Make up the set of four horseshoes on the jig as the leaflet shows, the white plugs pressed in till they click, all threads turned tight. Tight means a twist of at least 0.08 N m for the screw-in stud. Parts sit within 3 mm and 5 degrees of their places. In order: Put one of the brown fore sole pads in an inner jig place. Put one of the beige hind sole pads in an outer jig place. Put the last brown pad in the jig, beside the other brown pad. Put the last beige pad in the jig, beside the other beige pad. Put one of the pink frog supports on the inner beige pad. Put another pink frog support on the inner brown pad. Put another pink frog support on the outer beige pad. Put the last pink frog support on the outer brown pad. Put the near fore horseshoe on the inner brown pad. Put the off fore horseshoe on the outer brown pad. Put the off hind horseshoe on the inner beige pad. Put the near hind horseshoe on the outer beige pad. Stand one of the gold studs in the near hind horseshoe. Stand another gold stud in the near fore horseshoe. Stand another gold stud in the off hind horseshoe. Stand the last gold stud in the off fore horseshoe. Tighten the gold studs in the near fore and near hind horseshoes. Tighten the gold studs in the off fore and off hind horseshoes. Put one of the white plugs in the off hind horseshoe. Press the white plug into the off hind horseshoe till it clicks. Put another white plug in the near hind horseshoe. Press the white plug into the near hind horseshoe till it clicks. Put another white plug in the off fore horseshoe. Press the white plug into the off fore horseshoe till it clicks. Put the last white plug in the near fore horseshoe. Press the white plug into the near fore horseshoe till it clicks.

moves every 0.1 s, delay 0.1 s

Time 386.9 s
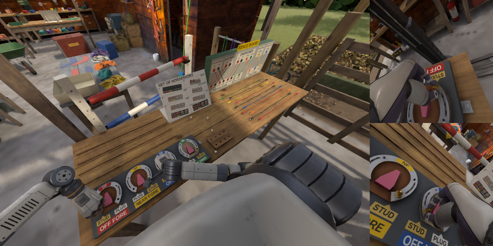C548 R471667314499600499461500592002t515534624i516559625m506545563r490543556l478542551e563634289 L404667269500600500436500577003t517466624i516441626m507455562r490457556l478458551e377595216

R500501499500544499500t499498499i499503500 L499500500500543500500t498503500i500497500
R500501498500522499500t500496499i499505500 L499501501499521501500t498505500i500496500
R500501499t501497500 Lt498506500i499494500m500501504r500502504l500501503
L501500501t499503500r500501504
R500500500500500499500t500498500m500499505r500499502l500499501 Li499498499m500501508r500502507l501502506
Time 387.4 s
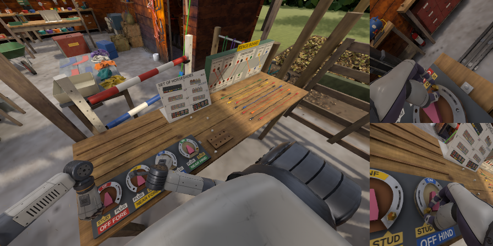C548 R471667314499600500500500600009t514530624i515564625m506545563r490542556l478542551e553638278 L404667269500600500470500596011t515472624i516435626m507456564r490458558l478459552e379595221

Rt500498500m500499504r500499506l501498505 Ll500501503
Ri500501500m500499508r500499506l500499504 Lr500500504
Rr500499504l500499503 Lm499499503r500500502l500500502
Rm500501504r500500502l500500502 Lm499500502r500500502
Rm500500502r500500502 Lm500500502
